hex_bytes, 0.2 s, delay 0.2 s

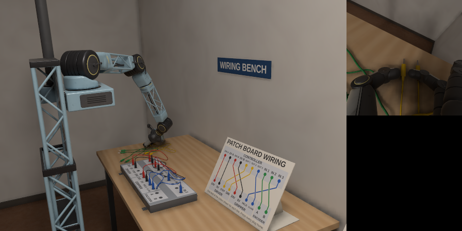R -214 755 2179, -46 68 56, 67 -14 73, 16, tips 0 -20 158, 30 122 159, 0 19 160, -30 124 157. Base. Camera 765, -1 24 97, 100 5 0

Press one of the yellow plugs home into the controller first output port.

7DB7FB824800800800EB980081A7F28008008008007C87E18007ED813800800800
